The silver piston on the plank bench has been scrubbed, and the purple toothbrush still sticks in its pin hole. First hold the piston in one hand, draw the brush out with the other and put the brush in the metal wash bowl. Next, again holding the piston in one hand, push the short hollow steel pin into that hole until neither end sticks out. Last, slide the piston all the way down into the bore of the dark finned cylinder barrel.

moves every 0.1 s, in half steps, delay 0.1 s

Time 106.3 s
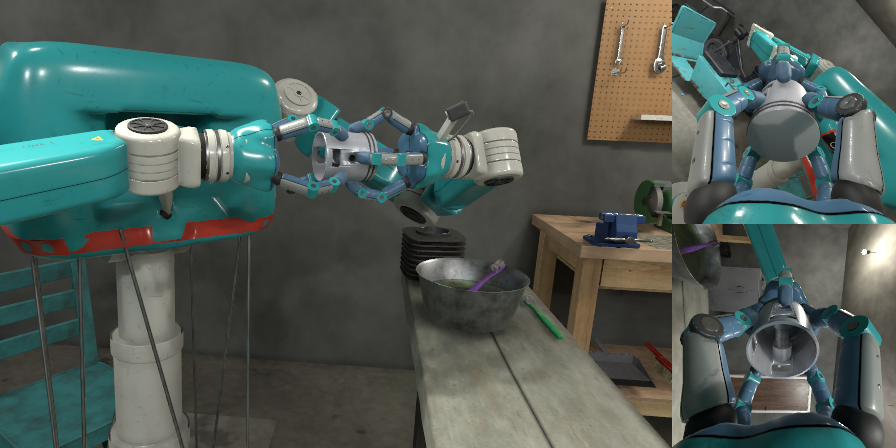C513 R494516413593499536523426437070t500455623i543500623m500539623r461500623e385526347 L502516416406501466499400500053t500532622i532500622m500465623r466500623e536540500

Rt500496500m500510500r490500500
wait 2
Li453499467r548499468
Li453499467r548499468
Li453499467r548499468
R494500500 Li453498467r548499468
R491500499 Li453498467m501549466r548498468
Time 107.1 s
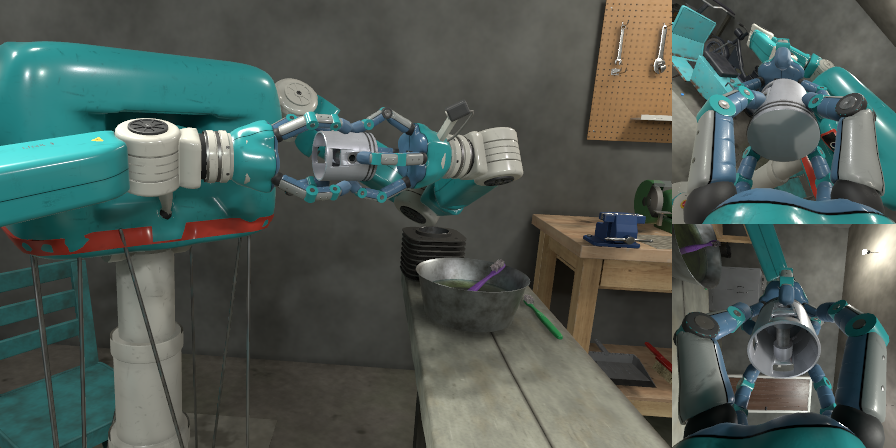C513 R494516413593499536523426437084t500451623i548500623m500548623r451500623e385526347 L502516416406501466499400500053t500532622i532500622m500465623r466500623e536540500

R486500496 Li453498467m501549466r548498468
R484500495 Li453498467m501549466r548498468
R484500495 L499500509503498497500i453498467m501549466r548498468
R484502495 L510504531507490487500i453498467m501549466r548498468
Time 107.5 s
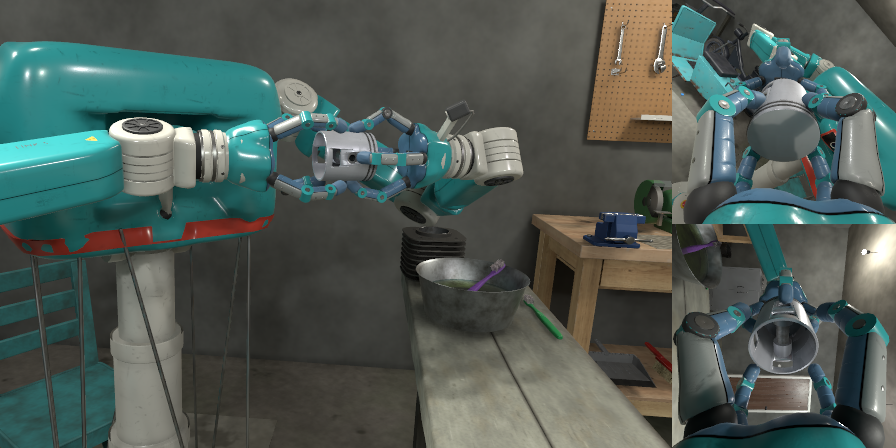C513 R492516412593499536523426437084t500451623i548500623m500548623r451500623e382526346 L502516416406501466499400500053t500532622i532500622m500465623r466500623e537539501

R482500495 L523506558510482480500i453498467m501549466r548498468
R480500498 L532508582514474472500i453498467m501549466r548498468
R478500497e512488498 L538508595517470467500i453498467m501549466r548498468
R477500493 L540508599521468466500i453498467m501549466r548498467e497424648
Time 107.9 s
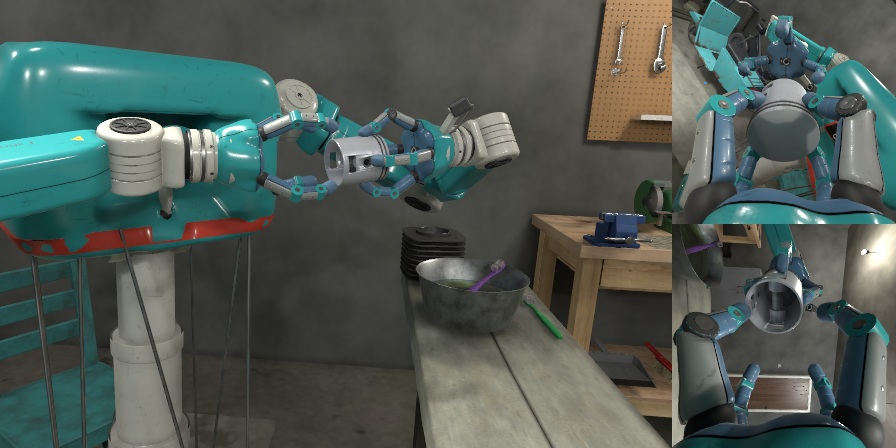C513 R489516411593499536523426437084t500451623i548500623m500548623r451500623e379525345 L509518429414520452483402490053t500532622i532500622m500465623r466500623e540531524

R476500491 L542510598523468466500i453498467m501549466r548498467e480410649
R476500491 L540510601525468467500i453498467m501549466r548498467e463406635
R475502493 L540510601528468470500i453498467m501549466r548498467e450434614
R475502493 L540510599531468471500i453497467m501549466r548497467e444468595
